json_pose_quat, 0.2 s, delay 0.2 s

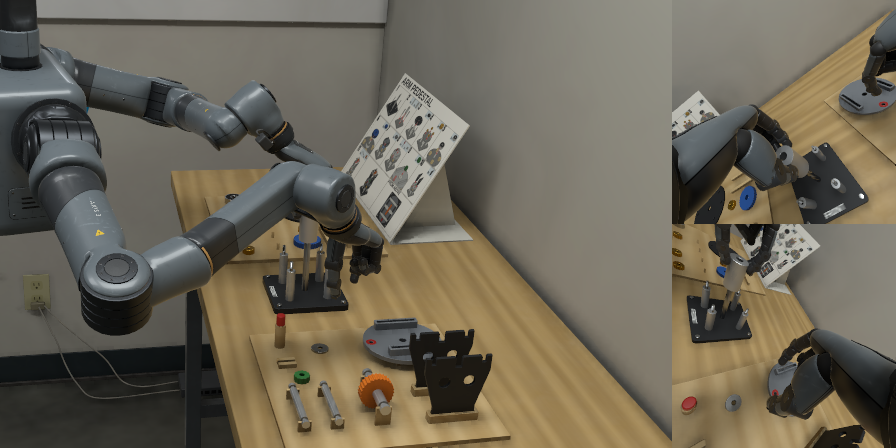R 498 -354 994, -1 0 -100, 89 47 -1, 32, tips 17 13 123, 26 79 125, 6 44 75, -13 40 67. L 525 -139 1035, 0 -6 -100, -98 21 -2, 26, tips 17 -23 124, 25 -65 126, 6 -66 124, -14 -43 56. Base. Camera -206 -1660 1723, 42 82 -39, 90 -43 6
{"right": {"position": [0.498, -0.354, 0.994], "rotation": [0.005, -0.517, -0.856, 0.000], "gripper": 0.032, "thumb": [0.017, 0.013, 0.123], "index": [0.026, 0.079, 0.125], "middle": [0.006, 0.044, 0.075], "ring": [-0.013, 0.040, 0.067]}, "left": {"position": [0.525, -0.139, 1.035], "rotation": [0.018, 0.630, -0.776, 0.025], "gripper": 0.026, "thumb": [0.017, -0.023, 0.124], "index": [0.025, -0.065, 0.126], "middle": [0.006, -0.066, 0.124], "ring": [-0.014, -0.043, 0.056]}, "base": [0.000, 0.000, 0.000]}

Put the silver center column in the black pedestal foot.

{"right": {"thumb": [0.017, 0.013, 0.124], "index": [0.027, 0.079, 0.125]}, "left": {"position": [0.525, -0.140, 1.025], "rotation": [0.018, 0.630, -0.776, 0.026], "gripper": 0.011, "thumb": [0.019, -0.043, 0.119], "index": [0.024, -0.053, 0.122], "middle": [0.006, -0.058, 0.122], "ring": [-0.013, -0.043, 0.056]}}
